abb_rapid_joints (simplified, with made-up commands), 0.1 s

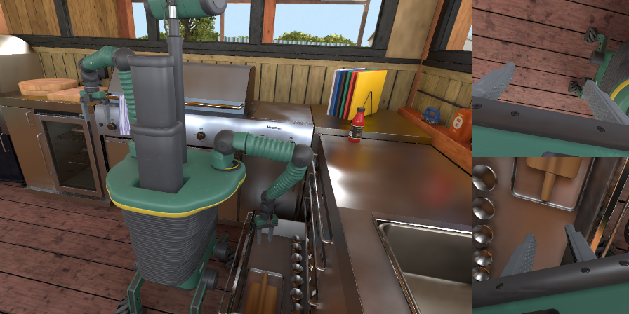R joints 94 86 17 124 31 -35 32, 136 -391 215, -1 -1 -100, -48 88 0, 48. L joints 19 -10 -50 111 -8 76 -67, 136 498 770, 0 0 -100, 0 -100 0, 110. Torso joints 377. Base. Camera -933 -470 1154, 89 21 -41, 24 -97 3
T_ROB_R: MoveAbsJ [94.1,86.2,17.0,124.2,31.3,-34.9,31.9], v10, fine, tool0;
T_ROB_R: g_MoveTo 47.6;
T_ROB_L: MoveAbsJ [19.3,-10.0,-50.2,110.8,-8.0,75.7,-67.1], v10, fine, tool0;
T_ROB_L: g_MoveTo 110.0;
Set_torso [376.7];
Set_base [0.0,0.0,0.0];

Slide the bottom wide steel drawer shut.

T_ROB_R: MoveAbsJ [85.6,83.9,19.2,129.4,32.6,-37.6,30.2], v400, fine, tool0;
T_ROB_L: MoveAbsJ [19.3,-9.9,-50.2,110.9,-8.0,75.6,-67.2], v10, fine, tool0;
Set_base [0.0,0.1,0.0];
